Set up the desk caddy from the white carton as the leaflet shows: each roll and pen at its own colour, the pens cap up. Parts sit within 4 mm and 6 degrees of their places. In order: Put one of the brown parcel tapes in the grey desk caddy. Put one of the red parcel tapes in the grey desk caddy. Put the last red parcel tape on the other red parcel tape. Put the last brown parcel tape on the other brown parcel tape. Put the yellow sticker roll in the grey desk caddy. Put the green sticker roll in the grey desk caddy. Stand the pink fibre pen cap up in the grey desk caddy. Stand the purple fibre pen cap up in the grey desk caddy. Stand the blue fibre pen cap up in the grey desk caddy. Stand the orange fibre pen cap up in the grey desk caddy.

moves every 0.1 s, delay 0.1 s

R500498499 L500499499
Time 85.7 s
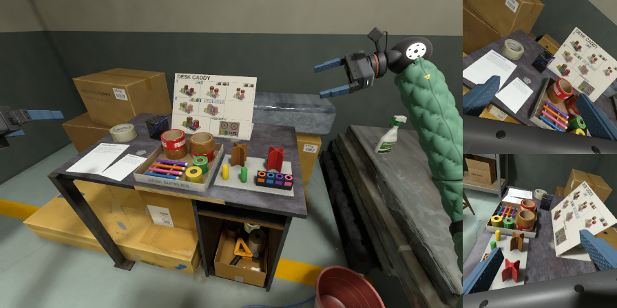C536 R567536401410536524509460591110e660608314 L385548351507538592594467506110e333631249

B497501500
B488503500
R499498497 L499498497 B477506500
B465509499
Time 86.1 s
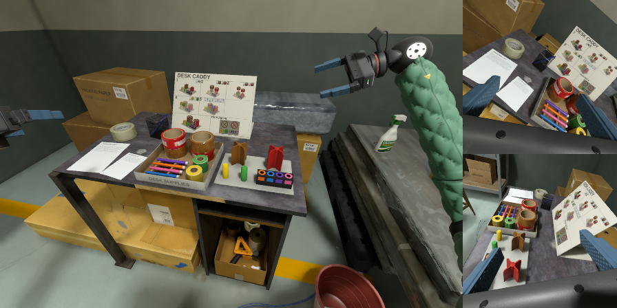C536 R567537400410536524509461592110e660607313 L386548350507538592594468506110e332630249

B455511499
B447513499
B439515500
B434516499
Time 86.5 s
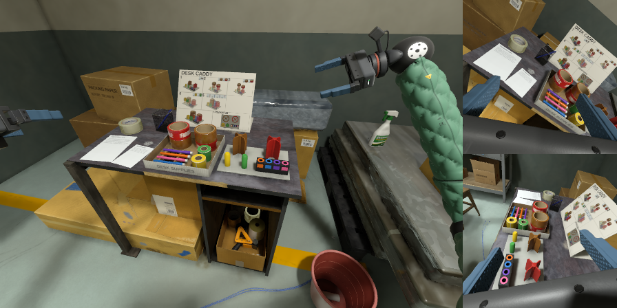C536 R567536400410536524509460591110e661608316 L385548350507538592594468506110e333630252

B433516499
B433517499
B435516500
B441514499
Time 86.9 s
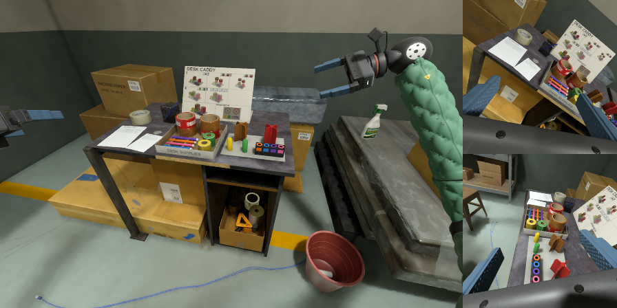C536 R567536401410536524509460591110e660608317 L385548351507538592594468506110e333631253

B448513499
B457511499
B468508500
B480505500
